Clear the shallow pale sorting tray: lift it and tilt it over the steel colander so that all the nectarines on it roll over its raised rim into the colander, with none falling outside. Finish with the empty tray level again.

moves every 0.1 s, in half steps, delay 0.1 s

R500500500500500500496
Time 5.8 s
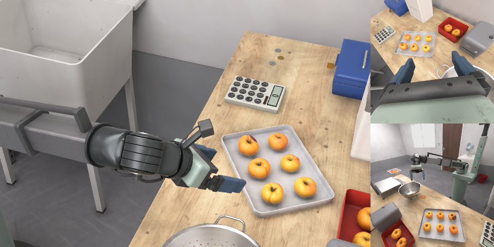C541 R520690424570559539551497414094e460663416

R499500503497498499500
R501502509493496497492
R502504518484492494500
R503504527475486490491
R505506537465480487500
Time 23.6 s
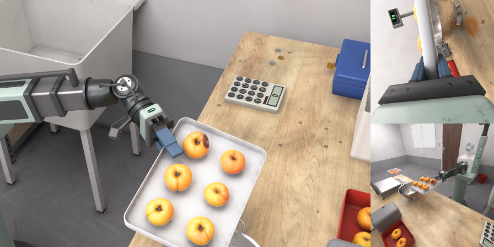C541 R495703446553524418495597525029e441695497

R501480494503502498500
R503480493503500498500
R502480492503500498500
R502478492506500498500
R502478489506502498500
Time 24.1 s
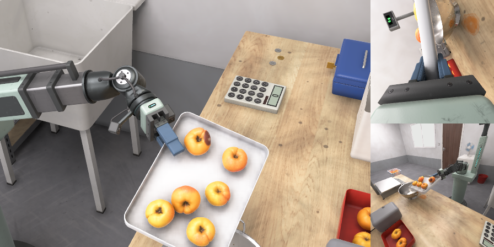C541 R496699444552532421494594534029e442688494

R501476487506502498500
R502474489506500498500
R502472489510500501500
R503468486511500502500
R502464484512500504500
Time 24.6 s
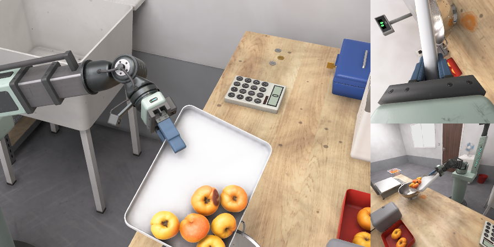C541 R496693441550544426492588547029e444677489

R502458482518500505500
R505454475522500507500
R508452468523500509500
R509454466524498511500
R509456463524498511500
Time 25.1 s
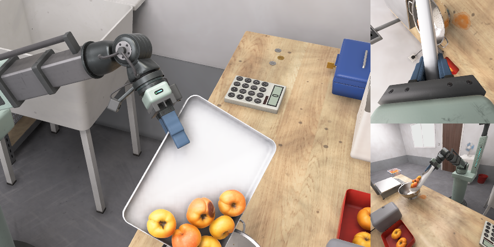C541 R498682435545566440484572568030e449657477

R511462462522498512500
R514468460521498510500
R516472456520498508500
R516472451522498507500
R516472448522500507500
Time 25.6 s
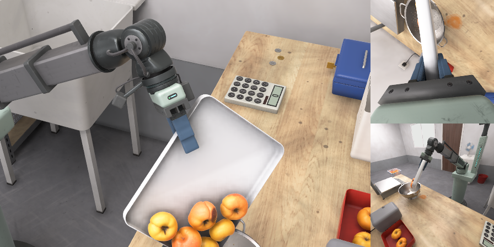C541 R501674423537585462474548584030e459638456

R516472448519500507500
R516472448519500507500
R515472447520500506500
R516474448520500506500
R516478448519500504500
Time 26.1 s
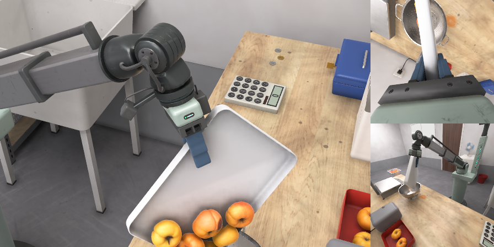C541 R506667409530594485471524593029e469626431

R515480450519500504500
R513482451519502504500
R511484452520502506500
R510488453521502503500
R509490456518504502500
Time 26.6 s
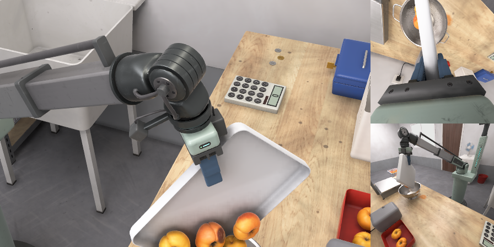C541 R510663395525597506471502596029e477620407

R506494465513504501500
R504500473510502501500
R501502487507500500500
hold
R501500502503500501500
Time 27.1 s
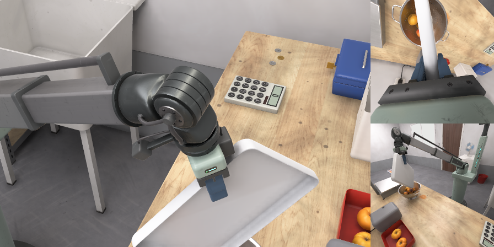C541 R511662388524596515473492596029e479619393

hold
hold
hold
hold
R500500500
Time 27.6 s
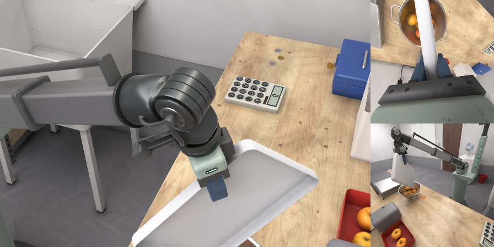C541 R511663388524596516473491596029e480619393

hold
hold
R501500502
hold
hold
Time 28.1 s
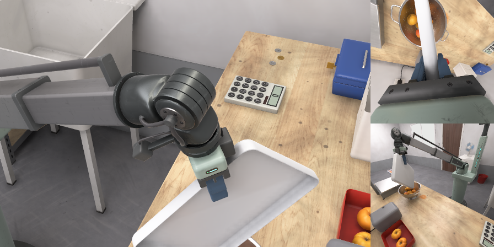C541 R511663389524596516473491596029e480619393

R497496507497500499500
R493492519493498497500
R490486535487496494500
R484484549480496494500
R478480565473492492500
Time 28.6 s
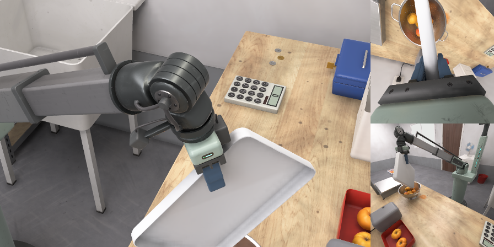C541 R510661394526596509471499596029e478618399

R475478574471488488500
R474480584468486488500
R477486589469486489500
R482492596472488487500
R485496601474488486500
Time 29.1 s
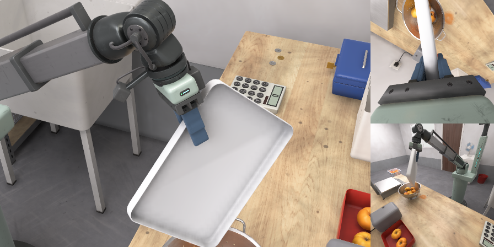C541 R503656416536592485462529588029e466616432

R491506602475488488500
R494512604476488489500
R496520603478490488500
R496524599480490487500
R495530601478488485500
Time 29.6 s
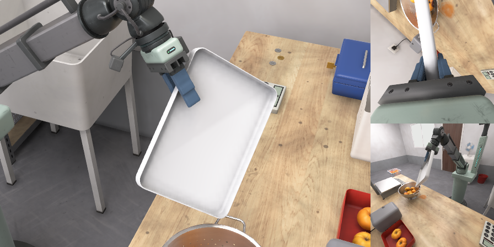C541 R501660444549581468459553574029e455625466

R496534596478490485500
R496538596478490485500
R493540595478488485500
R495546590478488485500
R495552590480488484500
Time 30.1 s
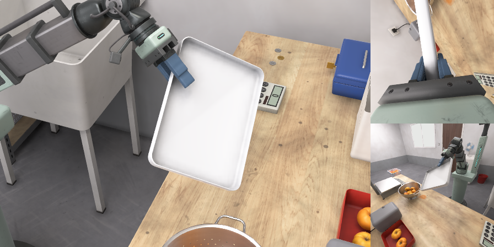C541 R500670471563566458461573556029e444643495

R496558582480490484500
R496566577480490484500
R496576574482490483500
R497576564483490485500
R499580563483490485500
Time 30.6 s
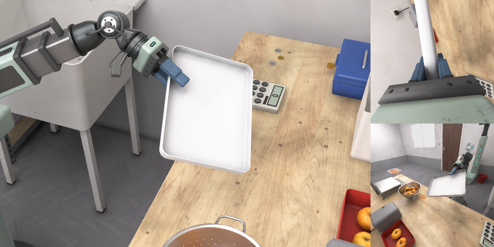C541 R499688493575546454469587537029e433668517

R500582562483490485500
R502584561483490485500
R503586555483490482500
R503588551483490482500
R502588547485490484500
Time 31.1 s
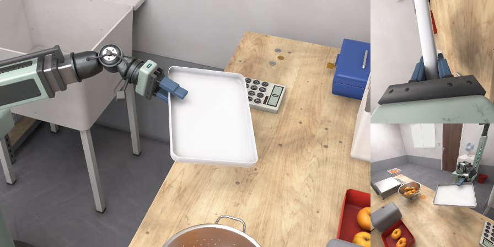C541 R499712509586525455481596519029e426698530

R503584537485490484500
R502584528485492484500
R500582519487492484500
R500582512487492484500
R499576506491494489500
